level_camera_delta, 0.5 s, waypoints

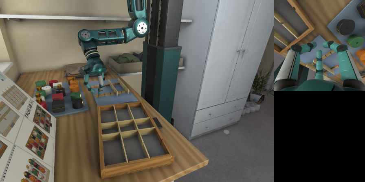R -182 322 694, 1 100 1, -63 0 78, 20, tips 0 -18 153, 16 9 152, -16 9 152. Base. Camera 1179, 1 42 91, 100 -3 0

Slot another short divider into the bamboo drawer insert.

R476508599500541502501i500500500m499500500 B500500500
